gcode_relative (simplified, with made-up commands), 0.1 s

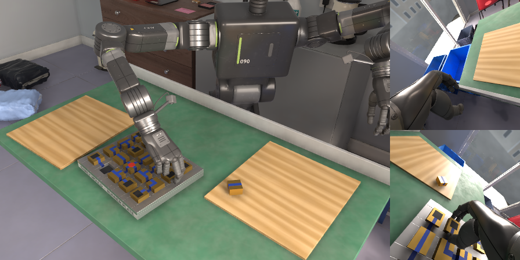R 569 -338 43, -1 0 -100, 78 63 0, 31, tips 15 23 124, 24 69 125, 6 69 125, -10 43 56, -22 42 51. L 524 251 141, 0 0 -100, -100 2 0, 38, tips 15 -20 124, 24 -73 126, 6 -73 126, -10 -40 66, -22 -39 60. Base. Camera 1321 -334 704, -82 7 -57, 9 100 0

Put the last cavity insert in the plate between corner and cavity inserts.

T1 G91 G1 X0.0 Y0.0 Z0.0 A0.0 B0.0 C0.0 S16.9
T1 M100 (thumb) -1.0 -10.0 2.0
T1 M100 (index) 1.0 5.0 2.0
T1 M100 (middle) 0.0 4.0 1.0
T2 G91 G1 X0.0 Y0.0 Z0.0 A0.0 B0.0 C0.0 S37.6
